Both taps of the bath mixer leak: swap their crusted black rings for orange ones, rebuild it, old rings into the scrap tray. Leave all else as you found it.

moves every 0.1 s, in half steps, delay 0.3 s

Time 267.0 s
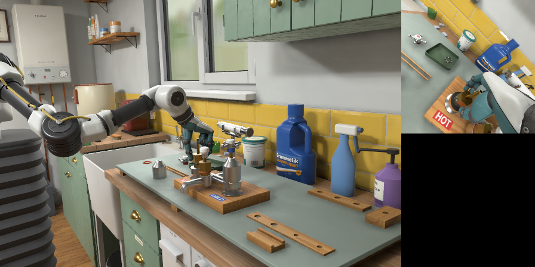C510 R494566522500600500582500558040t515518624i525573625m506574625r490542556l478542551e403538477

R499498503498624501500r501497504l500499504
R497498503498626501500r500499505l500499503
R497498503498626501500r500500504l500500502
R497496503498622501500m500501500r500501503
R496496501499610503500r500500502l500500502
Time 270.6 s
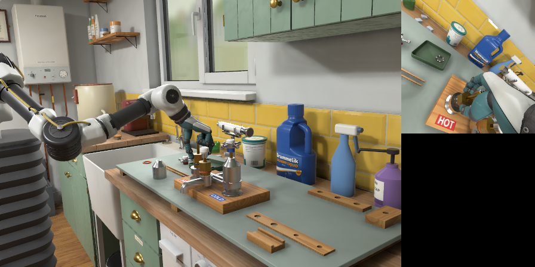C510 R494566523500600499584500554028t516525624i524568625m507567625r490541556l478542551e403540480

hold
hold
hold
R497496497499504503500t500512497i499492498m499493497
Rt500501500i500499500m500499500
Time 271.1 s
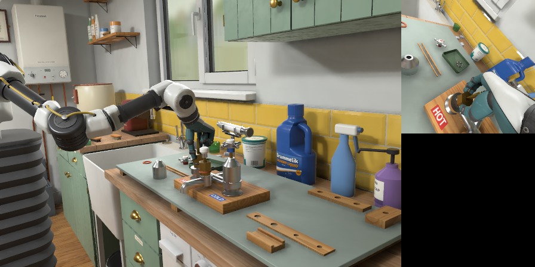C510 R494566523501600501552499585028t516525624i524568625m507567625r490543556l478542551e407534480

R497496499500506500500t500498500i500502500m500502500
R497496499500512500500t500496500i500504500m500504500
R497496499500540500500t500494500i500506500m500508500r500499502l500499501
R497496499500570500500i499505500m500507500l500499503
R496496501500592500500t500498500m500504500r500498506l501498506
R495496504500602500500r500500504
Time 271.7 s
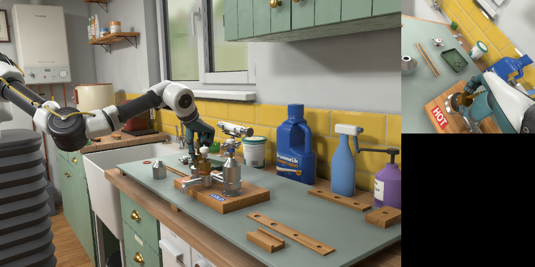C510 R494566522500600500557500582035t516521624i524572626m506571626r490543556l478541551e407534480

R497496503500608500500m500499500r500499503l500500502
R499498503500616500500i500499500r500500502l500500502
R499496503500622500500r500500502
R499498503498626501500r500500502
R497498503498626501500r500500502l500500502
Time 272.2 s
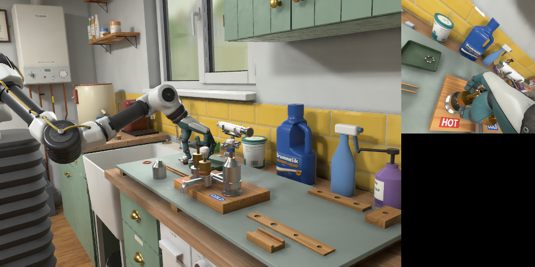C510 R494566522500600500598500517043t515518624i523576626m506576626r490541562l478540556e402543482

R497498503498624501500
R496496501498622501500
R496494501498608501500r500499501l501500501
R494494502499592503500
R494496502499578503500
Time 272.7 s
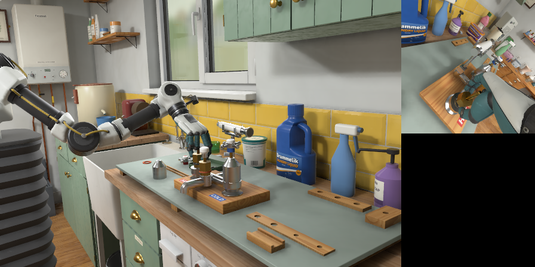C510 R495567522501600501566500425042t515518624i523575626m506575626r490541565l478539559e404548513

R496496499498552501500
hold
hold
R496494501
hold
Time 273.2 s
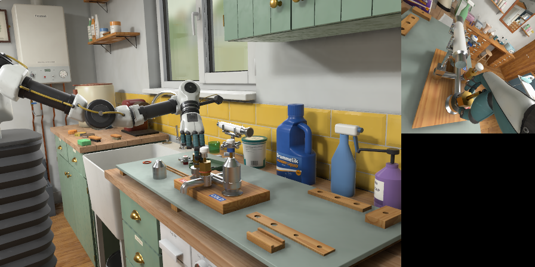C510 R495566522500600500508500400042t515518624i523575626m506575626r490540566l479539560e413531531

Rt500510500i500494500m500494500
hold
Rt499504500i500494500m500494500
Ri500499500m500498500
Rt500508498i500496499m500494498r500500499l500500499
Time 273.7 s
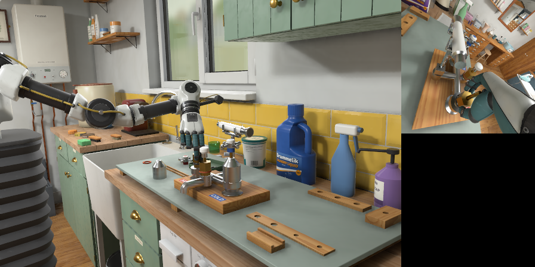C510 R494566522500600500508500400035t515522624i524572626m506572626r490540566l479539560e414530531

Rt502518495i499492497m500491496r500500497l500500497
Rt502524493i499489497m500489495
Rr500500497l501500497
R496496499500484500500t502516496i499493499m500492498r500500497l501501497
R497496499500454500500r500500497
R497496499500428500500r500500497l500500498
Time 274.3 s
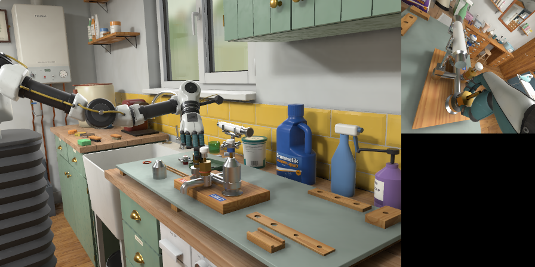C510 R494566522500600500508500400029t515525624i524568625m506570625r490540564l479539557e414530531

R497496499500410500500t502517496r500500497l500500498
R497496499500392500500t502519495i499491498m500491497l500500498
R497496499500378500500t502522494i499490497m499490496r500501498l500501498
R497496499500372500500t502523493
R497496499500372500500t501523493l500501499
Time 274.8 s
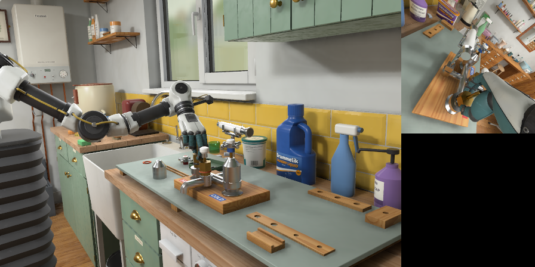C510 R494566522500600500546500411029t516524624i524568625m506569625r490540559l479540554e408542523

R498496501502372499500r499501499l500501499
R498496501502376499500
R498496501502382499500
R498496501502390499500r500502499
R498496501502398499500
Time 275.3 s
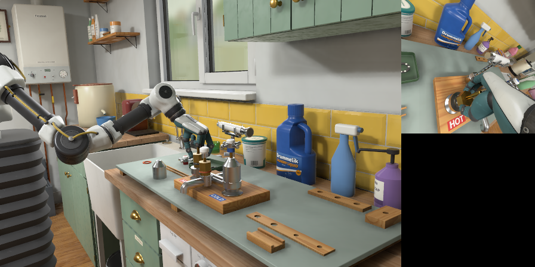C510 R494566522500600499600500492028t516525624i524567625m505568625r490541557l478541552e402548493

R498496501503402501500
R498496501503420501500
R497496503502454499500
Rt499519495m501492498
R496496501500496500500t498516496i498492498m501494499
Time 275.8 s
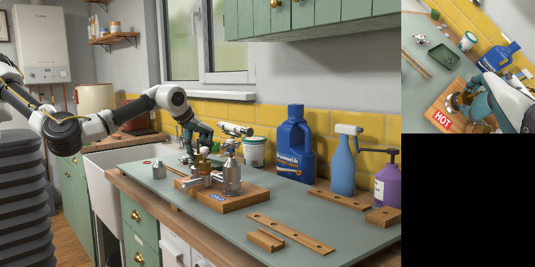C510 R494566522500600500569500572028t516525624i524568625m505568625r490543556l478542551e405536478

Rt499515496
hold
Rt500512497i499494498m500495498
R498496501500502500500t500505499i500498499m500498499
R498496501500504500500t500499500i500501500m500501500
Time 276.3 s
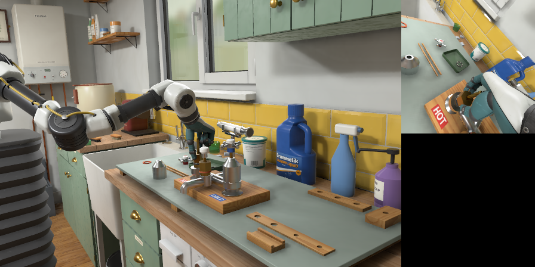C510 R494566522500600500552500585029t515525624i523568625m506569625r490543556l478542551e408534481

R496496501500506500500t500497500i500503500m500503500
R496496501500510500500t500496500i500505500m500505500
R496496501500536500500t500495500i500506500m500506500r500500503l500500502
R498496501498568501500m500504500r500499504l500499503
R496496501500592500500t500498500r500498507l501497504
R496496501499600498500r500499504l501498505
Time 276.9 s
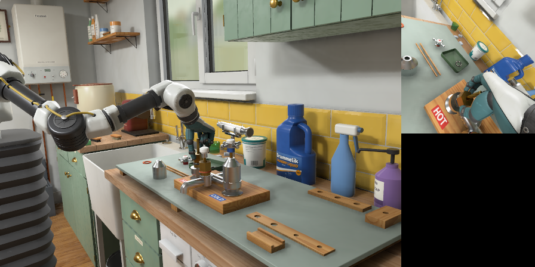C510 R494566522500600501556500583035t515521624i524571625m506572625r490543556l478542551e407534480

R496496501499608498500m500499500r500500503l500500503
R497496503500616500500r500500502l500500503
R499496504500622500500r500500502
R499498503498624501500
R497498503498624501500r500499501l500500501
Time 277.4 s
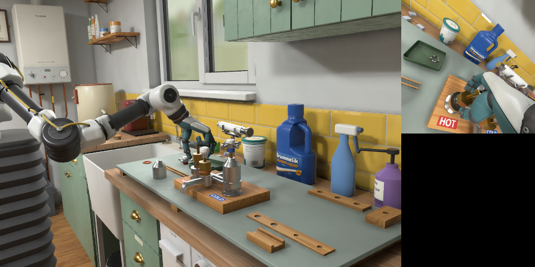C510 R494566522500600500596500528043t515518624i524575625m506576625r490541563l479539557e402543482

R497498503498626501500r500499501
R496496501498624501500
R496496501498608501500r500500501
R496496501499594503500r500500501
R496496501499582503500
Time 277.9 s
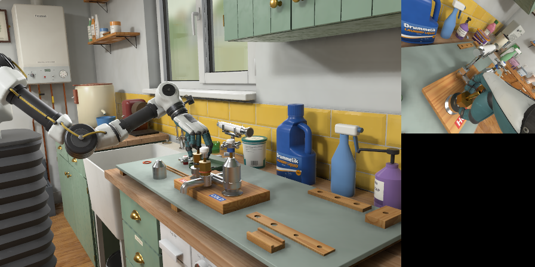C510 R494566522501600501575500434042t515518624i524575625m506575625r490541565l478539559e404548513

R496494499498554501500
R494494500500524500500
hold
hold
R496496501500500500500
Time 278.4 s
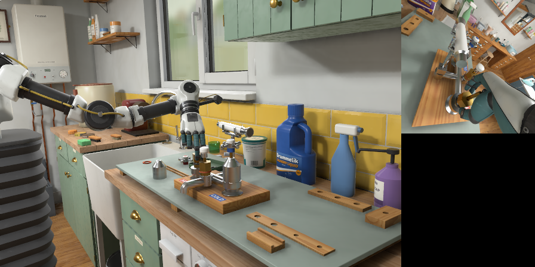C510 R495566522500600500510500401042t515518624i524575625m506575625r490540566l478539559e414531531

hold
hold
hold
Rt500510500i500490500m501495500
hold
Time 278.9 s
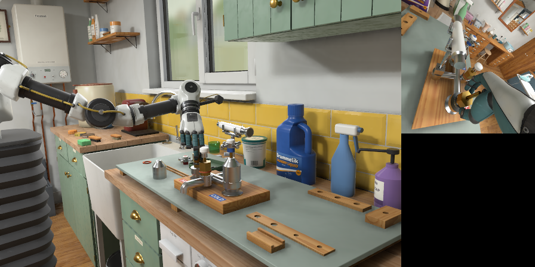C510 R494566522500600500508500400042t515518624i524575625m506575625r490540566l478539559e414530531

Rt500504500i500496500m500495500
Rt500498500i500502500m500495500
Rm500495500
Rt501509498i499495499m500498499r500500499
Rt501517496i499491498m499495497r500500497l501500497
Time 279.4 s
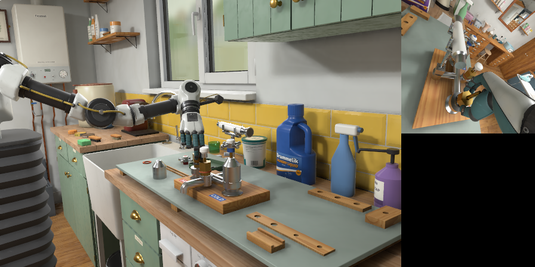C510 R494566522500600500508500400032t515523625i524570626m507570625r490540566l478539559e414530531

Rt501512498i499493499m500497498
R496496499499486498500t501512498m500495498r500500497
R496496499499458498500t501514497i499492499m500494498r500500497l501501498
R495496497500430500500t501515496m500493498l501501498
R497496497500412500500t501516496i499491498m500492498r500500497l500500498
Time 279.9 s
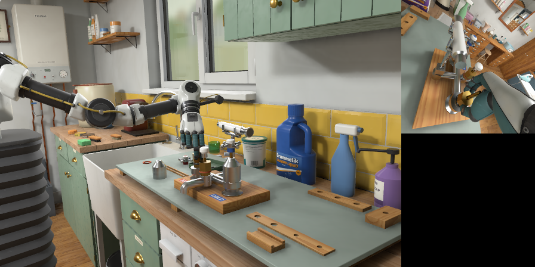C510 R494566523500600500508500400030t515524624i524569625m506569625r490540564l479539557e414530531

R497496499500394500500t500516496m500493498r500500497l500500498
R497496499500380500500t500518495i499491497m500492497l500500498
R497496499500374500500t500521494i499490497m500491497r500501497l500501498
R497496499500372500500t501522494l500501498
R497496499500372500500
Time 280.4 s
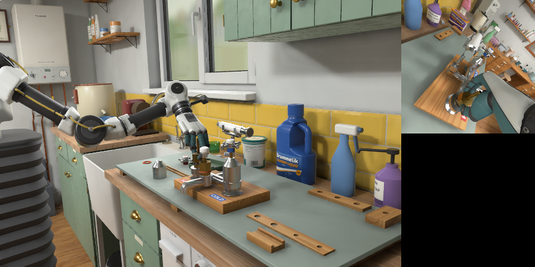C510 R494566522500600500560500420029t516524624i524568625m506568625r490540560l479540554e406545519

R497496499502376499500r499501499l500501499
R497496499502382499500
R497496499502388499500
R498496501502396499500t500521494r500502499
R498496501503402501500
